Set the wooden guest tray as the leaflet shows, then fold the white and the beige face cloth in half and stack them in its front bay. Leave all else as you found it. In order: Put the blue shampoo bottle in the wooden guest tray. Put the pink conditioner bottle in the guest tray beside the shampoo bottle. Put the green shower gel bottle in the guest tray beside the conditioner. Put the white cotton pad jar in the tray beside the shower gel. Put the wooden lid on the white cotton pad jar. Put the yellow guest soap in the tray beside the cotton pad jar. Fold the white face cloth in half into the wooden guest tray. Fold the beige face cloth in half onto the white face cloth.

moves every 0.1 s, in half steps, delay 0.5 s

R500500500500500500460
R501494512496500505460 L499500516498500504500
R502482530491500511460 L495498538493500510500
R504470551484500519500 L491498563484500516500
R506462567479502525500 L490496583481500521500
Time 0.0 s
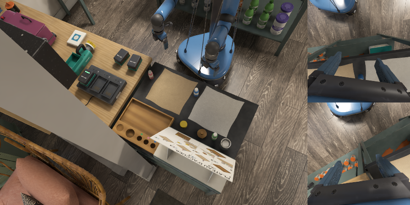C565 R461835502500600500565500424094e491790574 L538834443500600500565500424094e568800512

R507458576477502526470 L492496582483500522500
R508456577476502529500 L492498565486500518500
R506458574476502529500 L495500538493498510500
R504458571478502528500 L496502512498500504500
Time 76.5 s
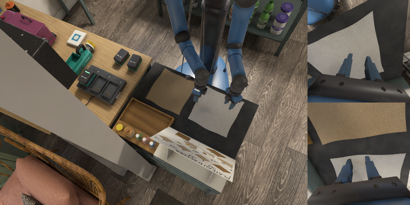C565 R516846399489598482550521584037e498800485 L563845383487597480538486409036e577814470

R506502498 L506504481497536492500
R508502497 L506504481497536492500
R508500497 L508502480497536492500
R508500497 L508502480496536491500
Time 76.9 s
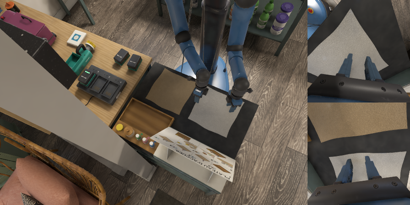C565 R518847398489598482550521584037e499800484 L564846379488597481511482402036e576813465

R507500495 L507502483494534492500
R507500495 L506502484495532493500
R508502497 L505502487498528494500
R506502498 L504500488499520496500
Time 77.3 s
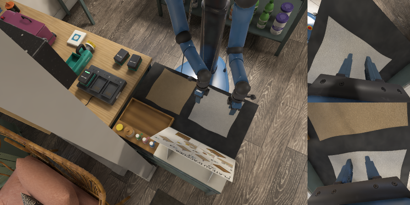C565 R519847397489598482550521584037e500799483 L566847374488598482482480404036e576813461

L501500494499510498500
L500500500
hold
hold
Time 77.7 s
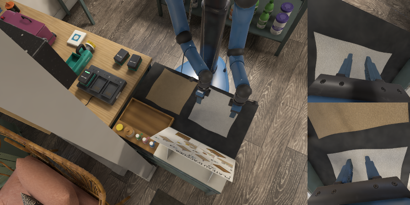C565 R521847396490598482550521584037e501798482 L567848370489598482457479412036e576812457

hold
R500508500505500497500 L500506500505500497500
R498514501511500495500 L497514500510500493500
R497518500513500494500 L496518498513502491500
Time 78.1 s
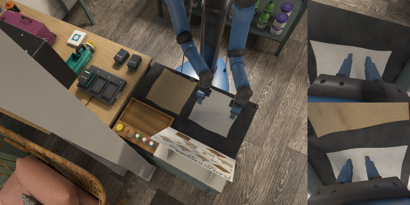C565 R521848396490598482550521584037e501798482 L568848369489598482451479416036e576812457

R499518498514500492500 L498518497514502492500
R497518500514500492500 L496518498514500492500
R496516501513500491500 L497518500513500491500
R497518502510500493500 L498516501510500493500
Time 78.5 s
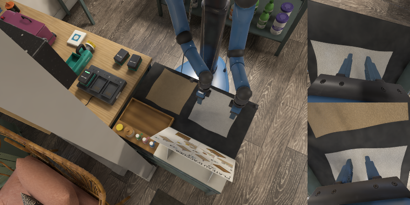C565 R521849396491599486550516585037e500797480 L567849369492599486450484415036e576811455

R498516501507500495500 L500514500507500495500
R500516500 L498516501
R500514500 L498516501
R500508500 L500510500
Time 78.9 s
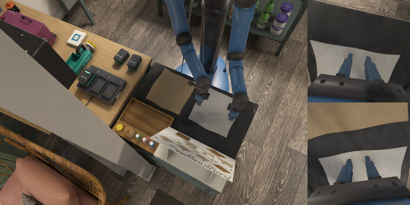C565 R521854396498600497551504586037e500793475 L567854369498600497449496414036e575810449

hold
hold
R500508500502500499490 L500508500503500500490
R500508500502500499490 L500508500501500502490
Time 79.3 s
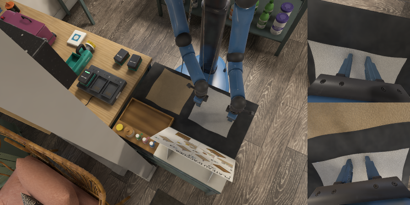C565 R520857396500600500551500586037e499792473 L566857369500600500449500414036e574809448

R500508500500500500490 L500510500500500500490
R501510502501500502490
R501510502501500502490 L500510500501500502490
R501508502500500500490 L500510500501500502490
